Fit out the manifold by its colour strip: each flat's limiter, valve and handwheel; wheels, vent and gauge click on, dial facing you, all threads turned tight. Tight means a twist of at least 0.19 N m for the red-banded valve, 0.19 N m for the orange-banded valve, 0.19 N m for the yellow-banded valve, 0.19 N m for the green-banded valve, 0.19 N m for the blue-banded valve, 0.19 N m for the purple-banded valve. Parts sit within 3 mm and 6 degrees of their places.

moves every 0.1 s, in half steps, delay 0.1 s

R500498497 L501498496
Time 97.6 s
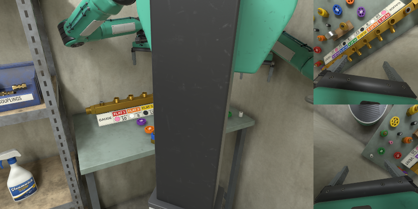C526 R612591497500600500408500539110e644562413 L479586547500600499408501539110e411530484

R490496501503498503500
R451492513506494511500
R395480526511488523500
R360468533516484530500e442514536
R374466527516486527500e451510530 L499498499
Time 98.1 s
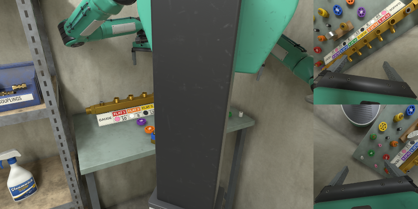C526 R597588502488599505407487533110e639564416 L479586547500600499408501539110e411530483

R427478514510492516500
R476492501
hold
R504498496
hold
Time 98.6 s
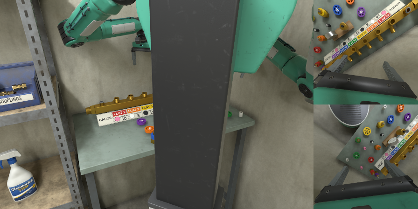C526 R583585505478597510407476527110e632565420 L479586547500600499408501539110e411530484

hold
hold
R500496494
hold
hold
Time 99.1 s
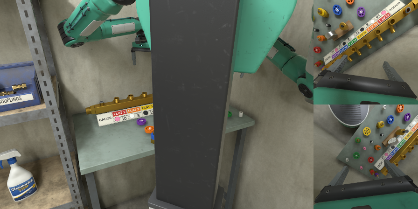C526 R583584505478597510407476527110e632565420 L479586547500600499408501539110e411530484

hold
hold
R487506484497498508500
R469516469493496516500
R453522451492496523500
R442524439489494528500
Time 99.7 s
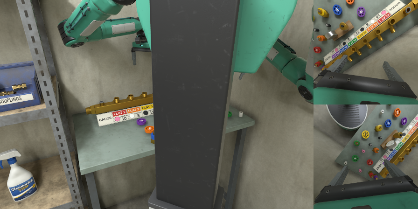C526 R580586502473596507408472527110e630567418 L479586548500600499408501539110e411530484

R438524432486494531500
R438520432487496533500
R439514434487496533500
R440510432486496534500
R442504431486498534500
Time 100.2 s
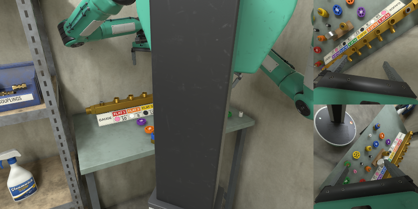C526 R563592485446584495418450527110e623576405 L479586547500600499408501539110e411530484

R443500432487500533500
R446494435486500534500
R450488437485500533500
R453486437486500531500
R456482439487502533500
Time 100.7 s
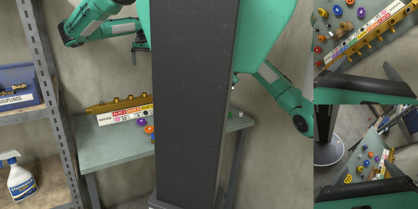C526 R548592468423562485437431535110e614582389 L479586547500600499408501539110e411530484

R460478441486502534500
R462474439486502534500
R466472444486504531500e459508445
R469470446486504531500e457504444
R472466449485504533500
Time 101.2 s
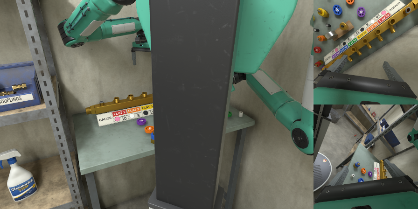C526 R537586453408534481461420546110e604585373 L479586547500600499408501539110e411530484

R476462451486506534500
R480462452485506533500
R483460455486506531500
R486458458486508531500
R490458459485510533500
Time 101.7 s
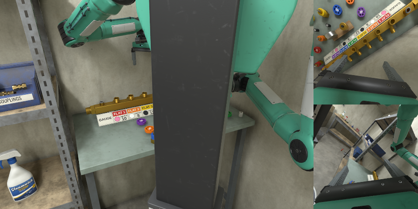C526 R530576440401503484488420558110e595584357 L479586547500600499408501539110e411530484

R494458460483508531500
R498458465485508530500e459484445
R503458466483510531500
R504458467483510531500
R510458470485510530500
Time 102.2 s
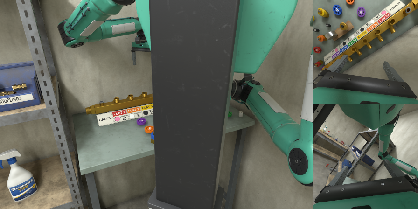C526 R529565431404473495516430570110e584580340 L479586547500600499408501539110e411530484

R514458472485512530500
R517460474485512530500
R518462476483512528500
R520466477485512527500
R520470480486512526500e462466459
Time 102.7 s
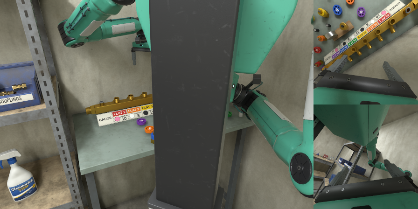C526 R532554424415448511540449576110e575572326 L479586547500600499408501539110e411530484

R514480486490506516500e473478476
R506492494497502506500
hold
hold
R501500496
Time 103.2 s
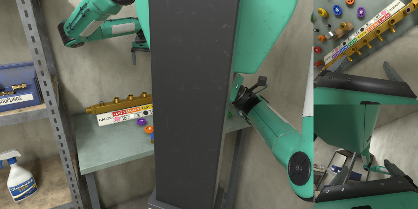C526 R535550422423440519550460577110e570567320 L479586547500600499408501539110e411530484

hold
R501500493
R501500493
hold
hold
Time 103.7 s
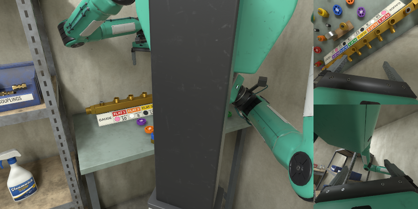C526 R535550421423440519550460577110e570567320 L479586547500600499408501539110e411530484

B500499500
B503492497
B509479491
B514465485
B518454480
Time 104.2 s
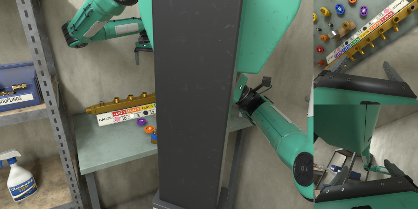C526 R540550421423440520551460576110e574567319 L486586548501600499409501541110e417530485

B520449478
B520448477
B517454480
B514464485
B509478490
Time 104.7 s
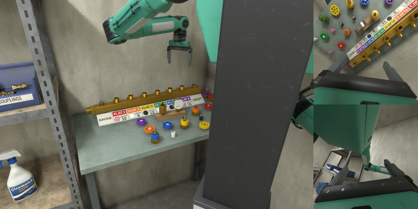C526 R575550418425439526557460572110e596567314 L531585549500600499412500548110e453530492

hold
hold
hold
hold
hold
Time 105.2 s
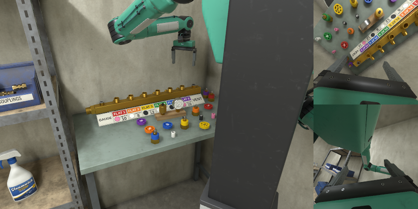C526 R576550418425440527558460571110e601567313 L534586549501600499413501549110e460530493

hold
hold
hold
hold
hold
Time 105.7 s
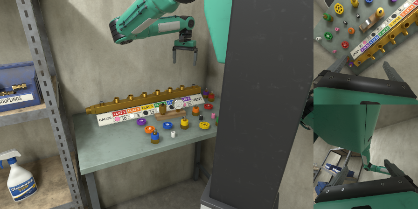C526 R577550418425440527558460571110e601567313 L535586549500600499413501549110e461530493

R503502497 L503500497
R504512496e501514501 L504510496e501514501
R503528497e500532500 L503526497e500530500
R500542497e499542501 L500540497e500542500
R500548497e500544503 L499546499e501544499
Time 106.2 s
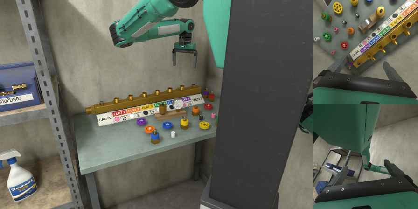C526 R577555418425440527558460571110e601570313 L535590549500600499413501549110e461533493

R500548497e501542501 L500546497e501544499
R501538496e500542500 L501538496e500540500
R501522496e497536500 L501522496e499532501
hold
hold
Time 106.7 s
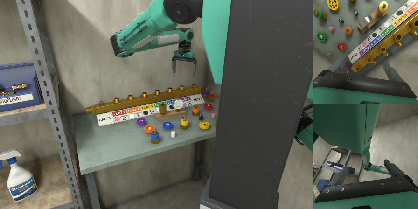C526 R577565418425440527558460571110e601581313 L535600549500600499413501549110e461544493

hold
hold
hold
L504498496500502500500
L518496487500508500500
L545494472501520499500e516500513
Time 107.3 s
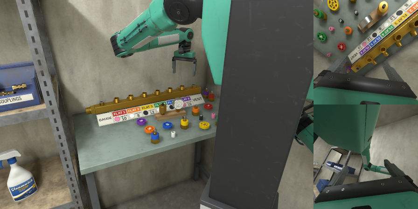C526 R577565418425440527558460571110e601582313 L535600549500600499413501549110e461544493

L575492450501536499500e524494524
L596488432501550499500e534492531
L604486415501558499500e541490535
L600484402501562499500e544486538
L586484396500562500500e541482538
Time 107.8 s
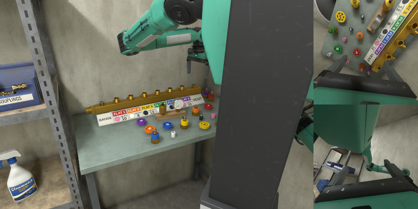C526 R577565418425440527558460571110e601581313 L555598535501600500436501577110e468543500

L568484401499560501500e541480535
L546486416499550501500e534480528
L529490433499536501500e524484521
L514494460500520500500e514490511
L506496483500508500500
